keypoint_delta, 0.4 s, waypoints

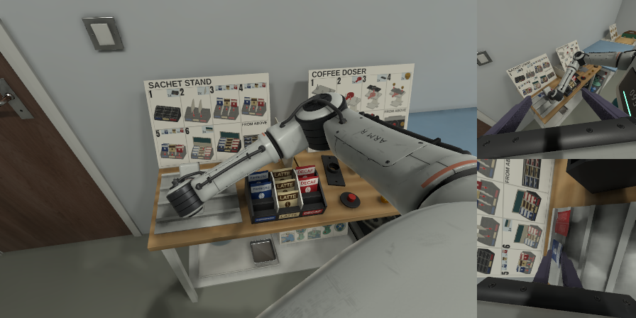R -134 530 445, -11 67 74, 10 75 -66, 23. L -211 109 94, 47 53 70, 85 -7 -52, 128. Base. Camera 571, 0 70 72, 100 0 0

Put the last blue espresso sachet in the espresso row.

R499492511 L500500500 B500500500
